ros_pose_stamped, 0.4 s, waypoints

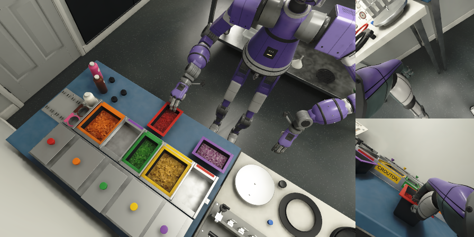R 461 -316 906, 56 -4 -83, 82 -6 56, 0, tips 16 46 120, 23 57 124, 6 57 123, -10 42 56. L 273 279 750, -25 0 -97, -97 1 25, 96, tips 15 12 123, 21 -106 124, 4 -106 125, -13 -107 122. Base. Camera 955 -60 1894, -41 -19 -89, -48 88 3
right_pose: {position: {x: 0.4607, y: -0.3155, z: 0.9063}, orientation: {x: 0.699, y: 0.652, z: 0.202, w: 0.215}}
right_gripper: {position: 0.0000}
right_thumb: {thumb_x: 0.0164, thumb_y: 0.0465, thumb_z: 0.1202}
right_index: {index_x: 0.0228, index_y: 0.0574, index_z: 0.1242}
right_middle: {middle_x: 0.0064, middle_y: 0.0570, middle_z: 0.1234}
right_ring: {ring_x: -0.0100, ring_y: 0.0424, ring_z: 0.0559}
left_pose: {position: {x: 0.2732, y: 0.2789, z: 0.7503}, orientation: {x: 0.700, y: -0.704, z: -0.087, w: 0.088}}
left_gripper: {position: 0.0960}
left_thumb: {thumb_x: 0.0151, thumb_y: 0.0120, thumb_z: 0.1231}
left_index: {index_x: 0.0211, index_y: -0.1057, index_z: 0.1242}
left_middle: {middle_x: 0.0040, middle_y: -0.1062, middle_z: 0.1253}
left_ring: {ring_x: -0.0125, ring_y: -0.1069, ring_z: 0.1215}
base: {forward: 0.0000, left: 0.0000, turn_left: 0.000}

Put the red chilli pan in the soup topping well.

right_pose: {position: {x: 0.4703, y: -0.3043, z: 1.0043}, orientation: {x: 0.700, y: 0.652, z: 0.201, w: 0.213}}
right_thumb: {thumb_x: 0.0238, thumb_y: 0.0878, thumb_z: 0.0868}
right_index: {index_x: 0.0182, index_y: 0.0299, index_z: 0.1087}
right_middle: {middle_x: 0.0042, middle_y: 0.0310, middle_z: 0.1061}
right_ring: {ring_x: -0.0100, ring_y: 0.0434, ring_z: 0.0559}
left_pose: {position: {x: 0.2732, y: 0.2789, z: 0.7503}, orientation: {x: 0.700, y: -0.704, z: -0.087, w: 0.089}}
base: {forward: 0.0001, left: -0.0002, turn_left: 0.000}
